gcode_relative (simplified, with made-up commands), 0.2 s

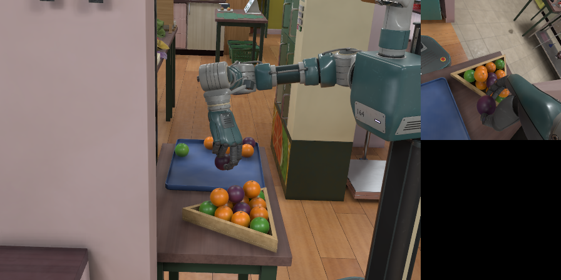R 529 -23 903, 4 -32 -95, -17 93 -32, 38, tips 15 19 124, 24 72 126, 7 72 125, -10 42 56, -22 41 51. Camera 973 1044 1419, -33 -87 -37, -94 34 3

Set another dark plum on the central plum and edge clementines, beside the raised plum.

G91 G1 X4.4 Y47.4 Z5.5 A0.0 B0.0 C0.0 S23.3
